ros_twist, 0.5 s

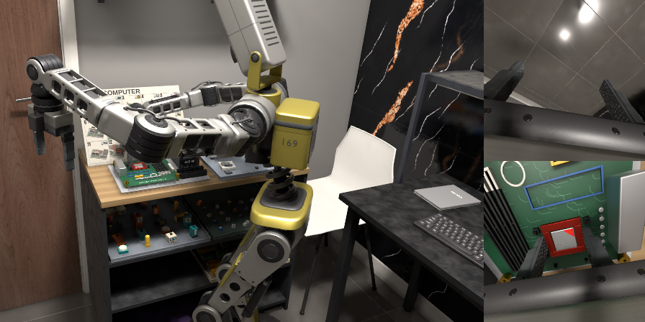R 539 -161 35, 0 0 -100, 74 68 0, 51. L 433 444 332, 0 0 -100, -92 38 0, 110. Base. Camera -227 1270 798, 22 -88 -41, -96 -27 7

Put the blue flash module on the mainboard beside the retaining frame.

right_twist: {linear: {x: -0.001, y: 0.001, z: 0.009}, angular: {x: 0.00, y: 0.00, z: 0.00}}
right_gripper: {position: 0.066}
left_twist: {linear: {x: 0.000, y: 0.000, z: 0.000}, angular: {x: 0.00, y: 0.00, z: 0.00}}
left_gripper: {position: 0.110}
cmd_vel: {linear: {x: 0.000, y: 0.000}, angular: {z: 0.000}}
